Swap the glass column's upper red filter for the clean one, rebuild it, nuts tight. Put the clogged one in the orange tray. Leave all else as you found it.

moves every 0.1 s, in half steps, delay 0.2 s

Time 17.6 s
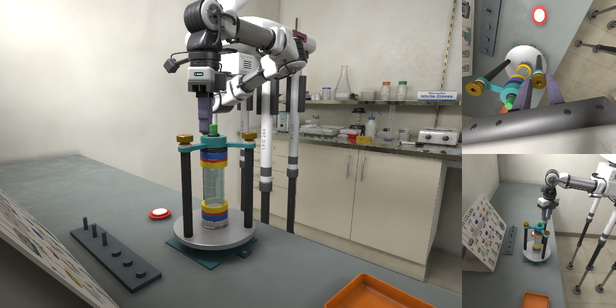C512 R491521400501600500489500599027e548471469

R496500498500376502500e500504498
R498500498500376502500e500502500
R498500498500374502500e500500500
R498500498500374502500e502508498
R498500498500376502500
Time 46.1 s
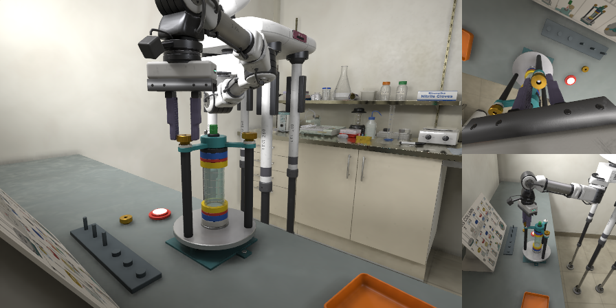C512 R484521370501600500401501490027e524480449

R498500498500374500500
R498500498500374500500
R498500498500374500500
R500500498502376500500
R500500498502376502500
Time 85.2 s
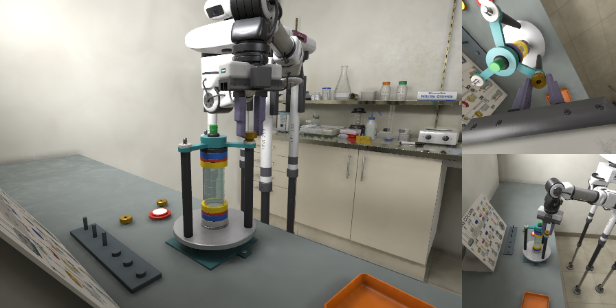C512 R514521379500600500576500565028e545481462

R498500500500376502500
R498500500500374502500
R498500500500374500500
R498500498502376500500
R498500498502376502500
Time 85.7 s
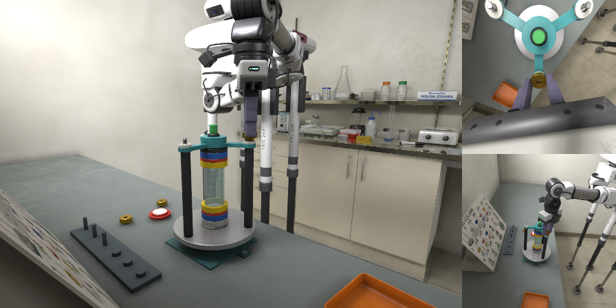C512 R514521380500600500474500597028e545478463

R498500498500374502500
R498500498500374502500
R498500498500376500500
R498500498500376500500
R498500498500374502500
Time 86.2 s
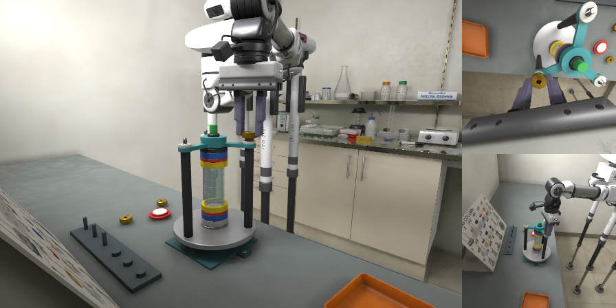C512 R514521380500600500402500519028e544474464

R498500498500374502500
R498500498500376502500
R498500498500376502500e498498498
R500500498500374500500
R500500498500374500500e500502500
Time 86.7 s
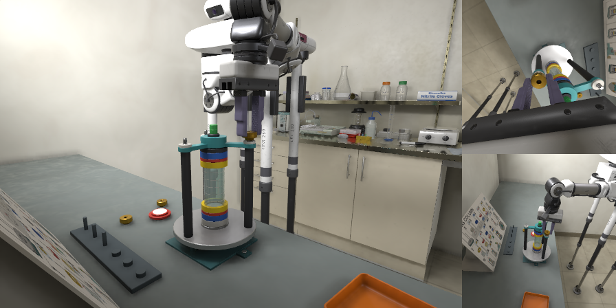C512 R514521380500600500439500421028e543470464

R500500498500374500500e502506498
R500500498500376500500
R500500500500384502500
R500500500500424502500
hold
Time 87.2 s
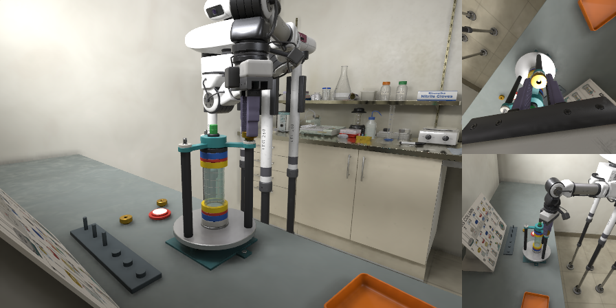C512 R514521379500600500545500410028e543469465

hold
R500500500502500500500
hold
hold
R500500500500500500510
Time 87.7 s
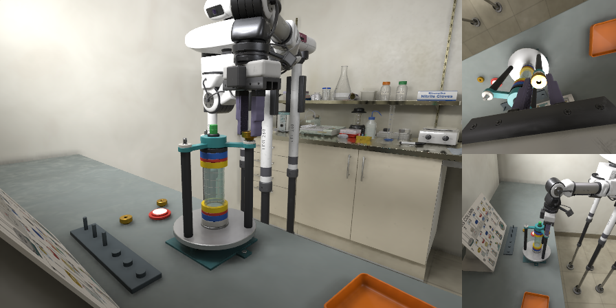C512 R514521379500600500564500423028e542469465

R500500500500510500508
R500500500500552500500
R500500500500596500500
R500500500500618500500
R500500500500624500500
